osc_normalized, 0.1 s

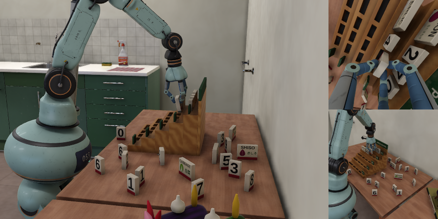R 412 211 1022, 12 11 -99, 99 0 12, 17, tips 0 -21 147, 12 8 145, -12 8 146. Base. Camera 613 -1229 1333, -18 96 -24, 98 18 0

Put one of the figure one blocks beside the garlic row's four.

[-0.001, 0.003, 0.000, 0.000, 0.000, 0.000, 0.97, 0.000, 0.000, 0.000, 0.000, 0.000, 0.000, 0.000, 0.000, 0.000, 0.000, 0.000, 0.000]
